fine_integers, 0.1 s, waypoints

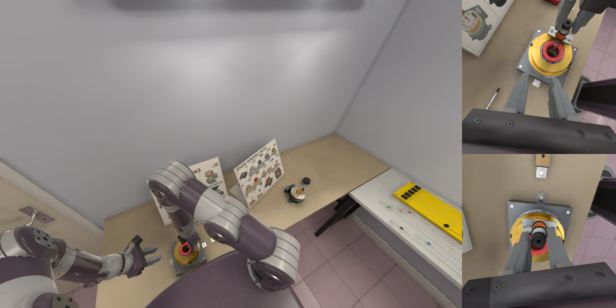R 322 15 134, 1 1 -100, -96 -27 -1, 28. L 326 171 174, 15 -57 -81, -96 -27 1, 34. Base. Camera 16 -35 947, 65 -33 -69, -45 -89 0
32219,1536,13415,-24974,18888,-41,2760,32598,17101,17440,21311,-16072,6873,3353,0,0,0

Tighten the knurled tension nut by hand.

32271,1563,13464,-29750,9778,-145,2760,32541,17038,17438,21409,-16115,6868,3353,56,-49,-7
